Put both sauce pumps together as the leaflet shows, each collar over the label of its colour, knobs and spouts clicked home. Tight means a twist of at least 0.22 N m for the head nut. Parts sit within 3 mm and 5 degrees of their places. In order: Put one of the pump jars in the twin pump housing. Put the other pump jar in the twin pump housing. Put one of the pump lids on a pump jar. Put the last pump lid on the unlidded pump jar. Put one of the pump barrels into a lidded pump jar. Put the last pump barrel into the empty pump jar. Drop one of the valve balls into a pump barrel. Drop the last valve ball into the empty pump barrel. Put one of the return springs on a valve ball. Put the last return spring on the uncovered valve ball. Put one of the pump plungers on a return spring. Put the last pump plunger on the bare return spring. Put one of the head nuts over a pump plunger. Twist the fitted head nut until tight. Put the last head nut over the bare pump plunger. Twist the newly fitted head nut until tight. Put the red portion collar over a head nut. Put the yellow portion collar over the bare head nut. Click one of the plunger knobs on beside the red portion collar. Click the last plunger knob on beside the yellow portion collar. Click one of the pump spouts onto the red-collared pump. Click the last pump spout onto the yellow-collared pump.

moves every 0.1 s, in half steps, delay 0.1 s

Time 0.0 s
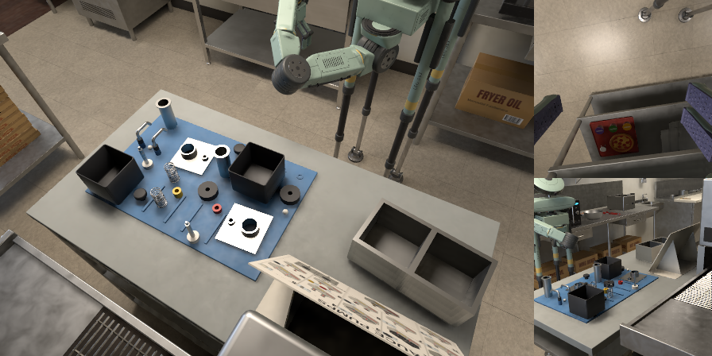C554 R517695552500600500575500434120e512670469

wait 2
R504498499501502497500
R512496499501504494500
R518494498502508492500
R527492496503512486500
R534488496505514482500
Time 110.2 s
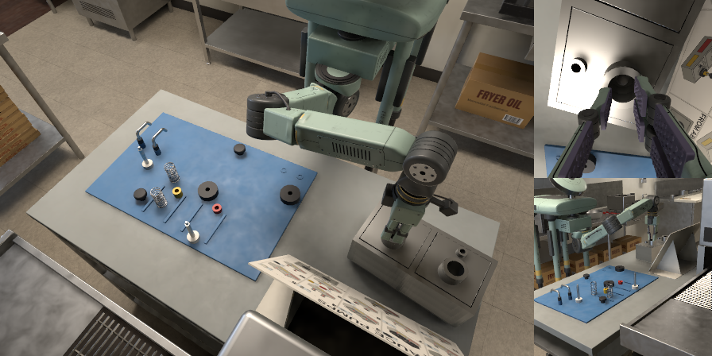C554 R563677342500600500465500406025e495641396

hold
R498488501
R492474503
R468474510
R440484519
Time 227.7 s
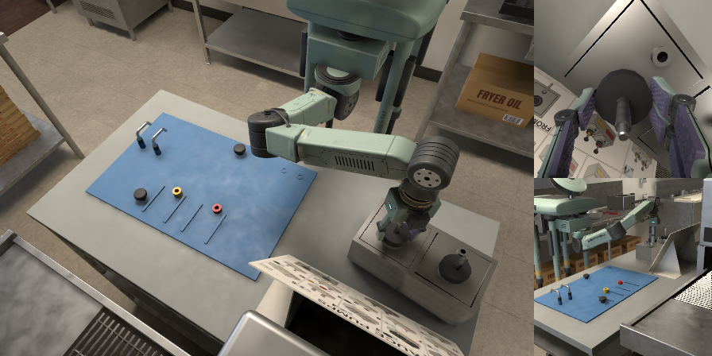C554 R564679341500600501599500511057e496649391

R500506500500596500500e499466520
R500506500498608501500
R500506500498606501500
R500506500501606502500e502490506
R500506500501608502500e501504497
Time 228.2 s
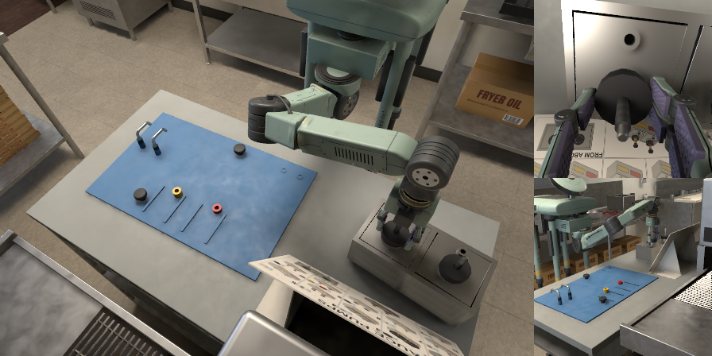C554 R564679341500600500571500430057e496641396

R500506500501606502500e499506496
R500506500501608502500e502500499
R500506500501610502500e502500499
R500506500501606502500e502500499
R500504500501608502500e502502496
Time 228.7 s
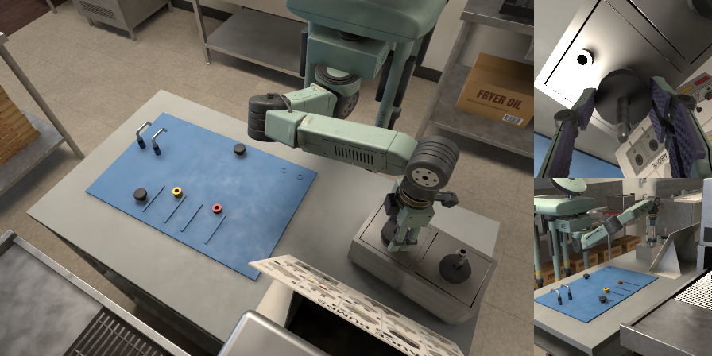C554 R564679341500600500492500400057e496641396

R500504500501606502500e502500499
R500504500501610502500e502500499
R498504501501606502500e502500499
R498504501501608502500e502500499
R498504501501610502500e501506494
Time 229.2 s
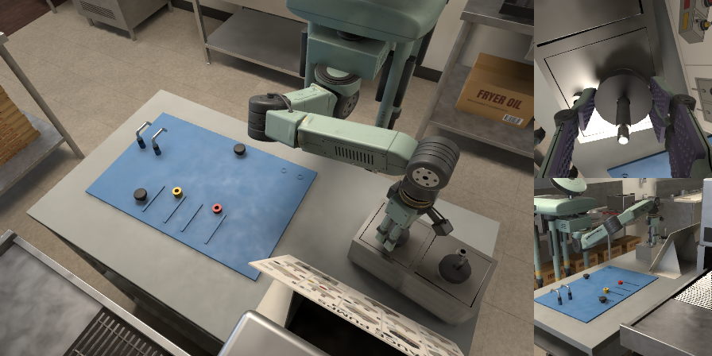C554 R564679341500600500413500451057e496641396

R498504501501608502500e502500499
R498504501501606502500e501502497
R498504501501610502500e503498498
R498504501501608502500e502502496
R498504501501608502500e503496501
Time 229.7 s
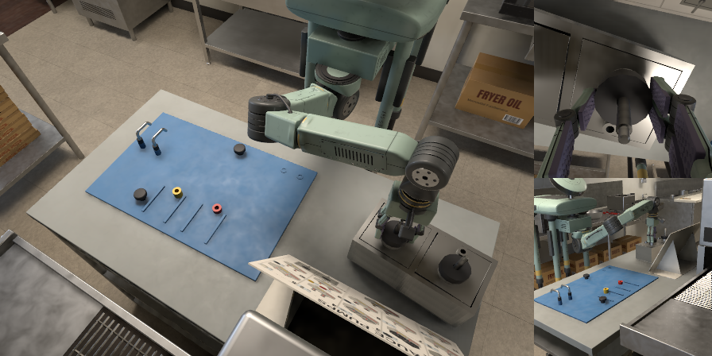C554 R564679341500600500411500546057e496641396

R498504501501606502500e503500498
R498504501501606502500e503496501
R498504501501608502500e504484507
R501504502501608502500e504492502
R501504502503582501500
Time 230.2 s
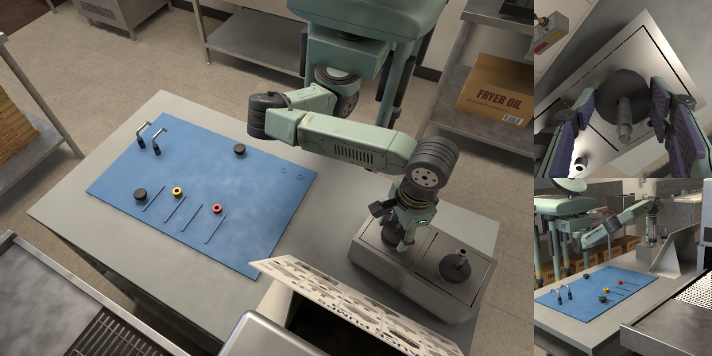C554 R564679341500600500490500599057e496640397

R500502500503540501500
hold
hold
R500502500503500501515
hold
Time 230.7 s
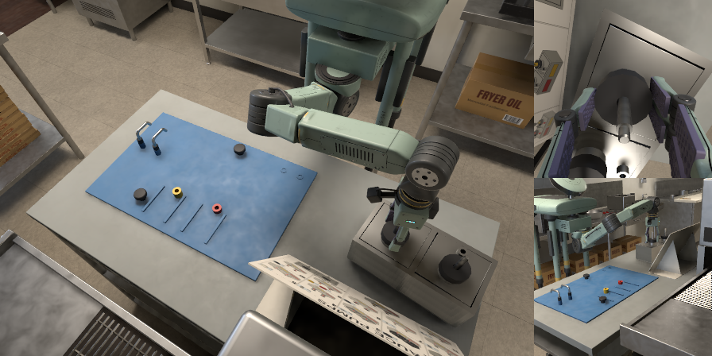C554 R564679341500600500527500596057e496639397

R500502500
hold
R500500500500492500500
R500500500500456500500e497522488
R500500500500418500500
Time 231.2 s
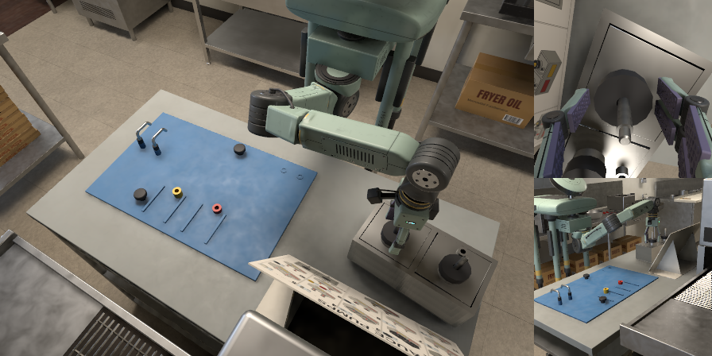C554 R564680341499600501525499597072e496639397

R500500500502396499500
R500500500502394499500
R500500500500394500500
R500500500499392498500
R501500502500394500500e500512493
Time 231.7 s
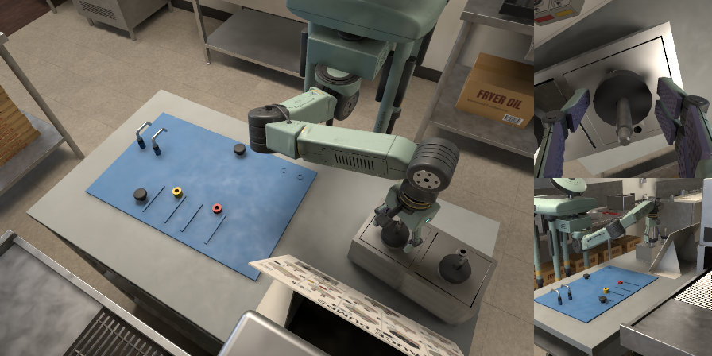C554 R564680341499600501441499581072e496648392

R500502500500396500500
R500500500500392500500e501496502
R500502500502394499500
R500500500502394499500e500498500
R502500499502394499500e500498500
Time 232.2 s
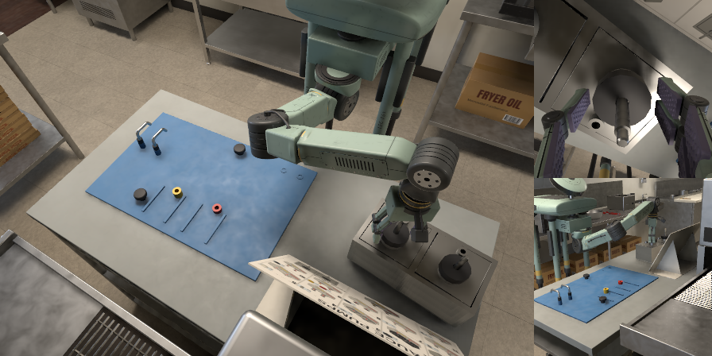C554 R564680341499600501400499496072e496650390

R500500500500394500500e499492506
R500500500499394498500e499498503
R500500500500394500500e499504498
R500500500502394499500e500498500
R500500500502396499500
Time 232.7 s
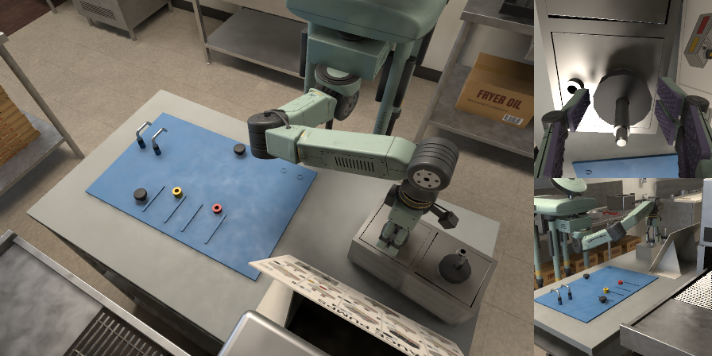C554 R564680341499600500449500414072e496650390

R498500501500394500500e499496503
R500500500500392500500
R500500500502392499500e498496504
R502500499502394499500e498500501
R500500500500392500500e499496503
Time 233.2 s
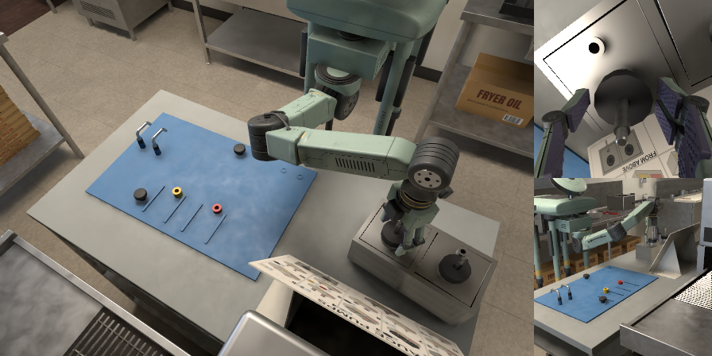C554 R564680341499600501542501409072e496650390

R500500500499392498500e498500501
R500500500502394499500e499504498
R500500500502396499500e500500500
R500500500500402500500
R498500501500440500500
